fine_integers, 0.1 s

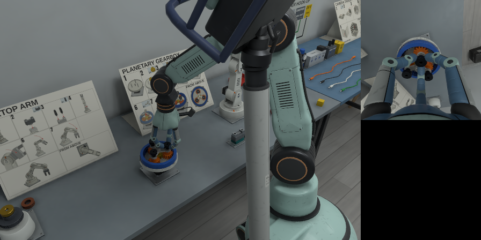R 325 196 910, 0 1 -100, -65 76 0, 20, tips 0 -18 147, 16 8 146, -16 10 146. Base. Camera -354 646 1586, 65 -49 -58, -61 -79 -1
32451,19605,90952,-10786,29432,116,2026,0,-1793,14665,1607,841,14599,-1565,956,14619,0,0,0

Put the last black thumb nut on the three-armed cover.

32369,19670,91052,-3620,31168,202,569,0,-770,14231,419,238,13996,-459,295,14020,7,-11,1
